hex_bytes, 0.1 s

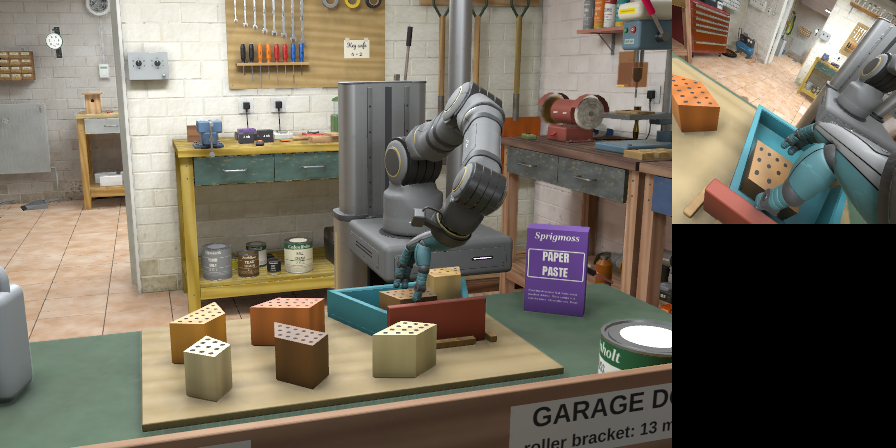R 113 349 1101, -29 95 -9, -25 1 97, 64, tips 12 3 105, 18 79 106, 3 80 105. Base. Camera 1286, 0 21 98, 100 1 0

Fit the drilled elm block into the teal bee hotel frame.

8047FC7F68008008001308017EC7F3800800800800800800800800800
